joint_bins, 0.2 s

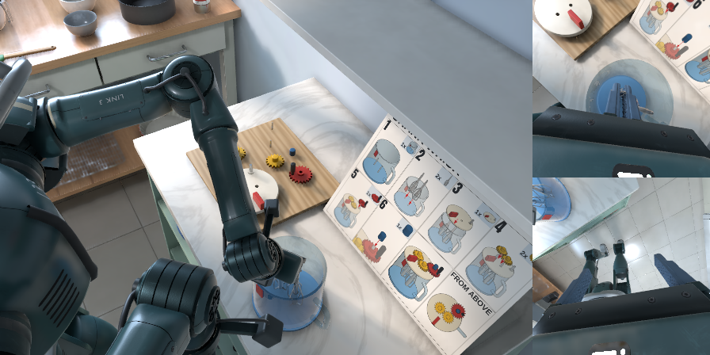R joints -19 134 43 133 -49 74 -119, 292 -197 1142, 0 0 -100, 0 -100 0, 110. L joints 101 4 -114 95 -104 93 -40, 470 46 979, 38 43 -82, 75 -66 0, 7. Torso joints 439. Base. Camera 315 -424 1746, 17 65 -74, 97 -25 0

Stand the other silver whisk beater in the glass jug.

128 128 128 128 128 128 128 255 128 128 128 128 128 128 129 39 128 128 128 128
